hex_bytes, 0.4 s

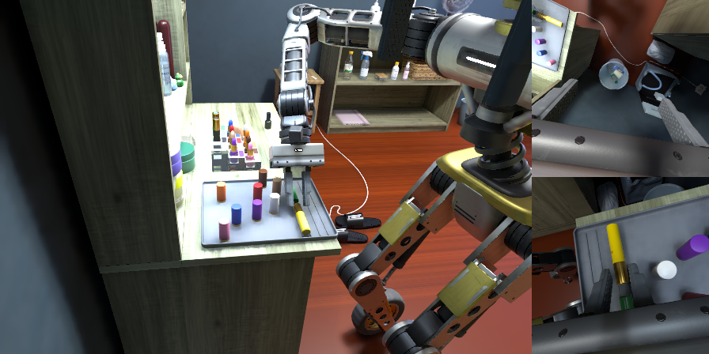R 91 436 604, 8 82 -57, -99 0 -15, 24. L 138 63 277, 0 100 0, 33 0 -95, 110. Base. Camera 469, 3 53 85, 100 -5 0

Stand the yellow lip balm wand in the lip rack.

7C880484D800800800C88800800800800800800000800800800
